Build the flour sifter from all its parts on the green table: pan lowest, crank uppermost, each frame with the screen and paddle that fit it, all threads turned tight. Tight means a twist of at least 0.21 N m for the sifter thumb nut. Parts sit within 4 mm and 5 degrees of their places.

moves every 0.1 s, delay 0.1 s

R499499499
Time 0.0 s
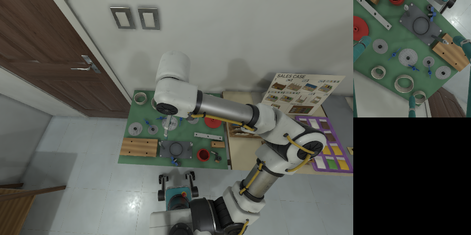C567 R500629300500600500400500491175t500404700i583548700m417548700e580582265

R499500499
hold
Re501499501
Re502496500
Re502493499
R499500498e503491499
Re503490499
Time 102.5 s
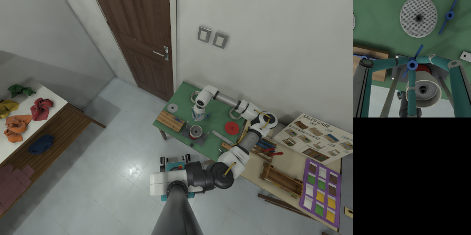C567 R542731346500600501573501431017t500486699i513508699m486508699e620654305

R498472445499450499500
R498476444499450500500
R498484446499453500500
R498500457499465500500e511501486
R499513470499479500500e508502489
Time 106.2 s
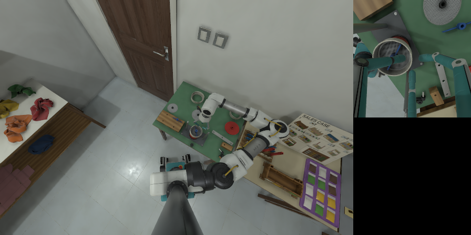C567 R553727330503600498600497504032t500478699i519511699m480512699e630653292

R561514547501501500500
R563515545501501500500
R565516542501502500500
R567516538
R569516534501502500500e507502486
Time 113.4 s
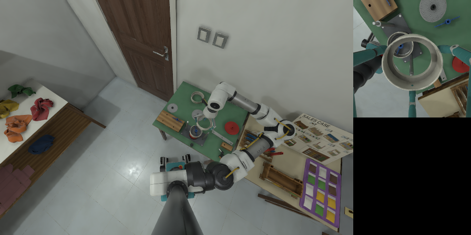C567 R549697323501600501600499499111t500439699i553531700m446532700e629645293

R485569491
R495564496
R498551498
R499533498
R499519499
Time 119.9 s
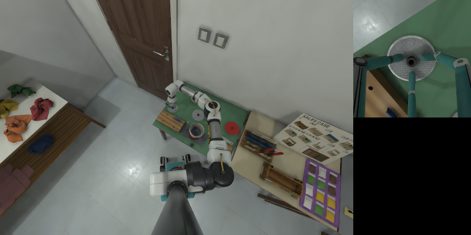C567 R491766390500600500600500499038t500476699i522513700m477513700e558673334

R499504499t500511497i485491495m515491495
Rt500502499i497498499m503498499
Rt500496501i504502502m496502502
Rt500494502i508504503m493504503
R500500499i504502501m497502501
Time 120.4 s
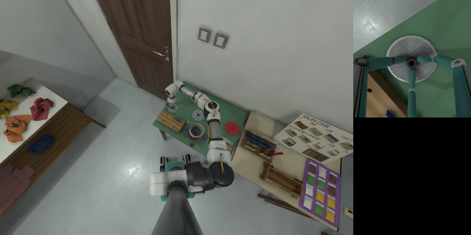C567 R491767390500600500600500499029t500478699i517510699m482510699e558674333

Rm498501501
hold
Rt500501500
Rt500503500i498499500m501500500
Rt500505500i496498500m504498500
Rt500505500
Rt500505500i496498500
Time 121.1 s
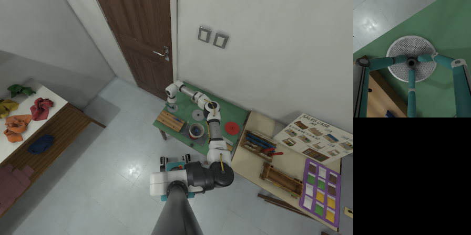C567 R491767390500600500600500499026t500481699i517510699m483510699e558674334

Rt500501500i499500500m501500500
Rt500513496i483490494m516491494
Rt500525490i469482486m531482486
Rt500528488i467480482m534480482
R501496498t500524491i472483486m528482486
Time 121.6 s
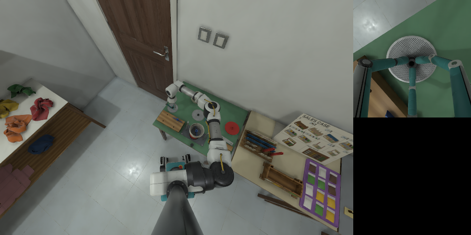C567 R491768390500600500600500499015t500486698i511507698m489508698e558674333

R510483495t500520492i475484488m524484488
R522467491t500519493i477485489m523484489
R540455486t500518494i479486490m521485490
R554452482t500517494
R563452479i480486491m520486491
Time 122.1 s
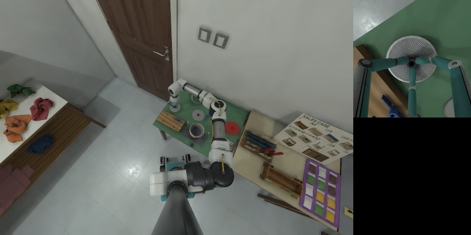C567 R499758387500600501600500499015t500486698i511507698m488507698e566670333

R566453477499500500500t500516494i481487491
R566453473e566474476
R563452470m519487491e564474471
R558451463t500517494i481487491
R552449457m520486491
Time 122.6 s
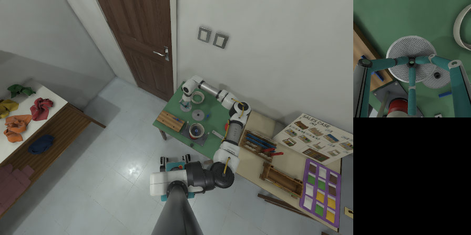C567 R525739377500600501600500499015t500486698i511507698m488507698e594659325

R543448449i480486491
R534448443
R523449437
R515451432
R507452429e528483470
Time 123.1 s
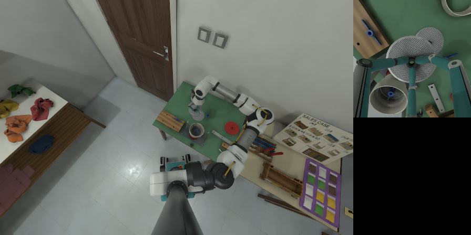C567 R540719356500600502600500499015t500485698i511507698m488507698e615650310

R502455427e523483473
R499462425i481486491m519486491
R497475426
R497507438
R498538456
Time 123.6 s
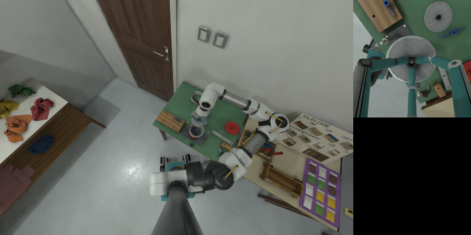C567 R542704328500600502600500499015t500485698i512507698m488507698e624644300

R499552475
R499548488e507518493
R498532495e505510495
R498519498
hold
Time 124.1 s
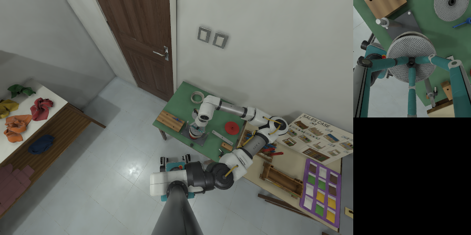C567 R542721319500600500600500499015t500485698i511507698m488507698e627650297

R499504499
hold
hold
hold
R499507499
R499515499501500501500i482485491m519485491
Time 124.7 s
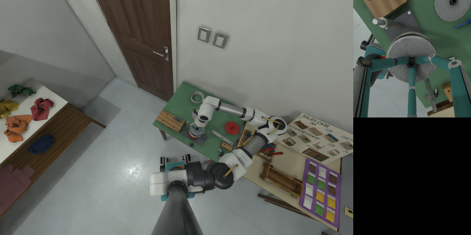C567 R542723319500600500600500499015t500485698i511507698m488507698e627651297

R499523499
R500525499
R499522499
R499517499
R499512499
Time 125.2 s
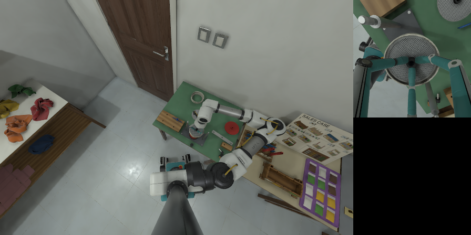C567 R542731319499600501600501499015t500485698i512506698m488507698e627654296

R499508499
hold
hold
hold
Rt500513496i485489494m514488494
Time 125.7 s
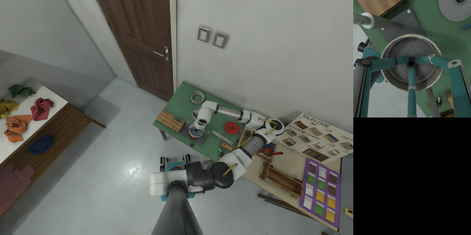C567 R542735319499600501600501499016t500485699i512507698m488507698e627656296

R499498499t500505499i495496498m505496498
Rt500499500i501500500m499500500
R499494499t500499500i501501500m499501500
R498478500t500499500i501501500m499501500
R496459501t500498500i502501500m499501500
R489440507t500496500i503501500m497501500e493478508
R480430514t500497500i504502500m496502500e483472519
R470428523t500498500e471467530
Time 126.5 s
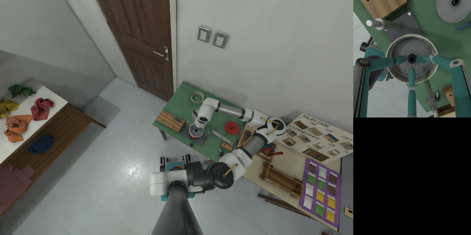C567 R541725320499600501600501499023t500481699i515508699m485508698e626652297

R460433530i503502501m497502501
R451451538499499499500t500499501
R445473543t500499501
R444506544t500499500
R448533542500499500500
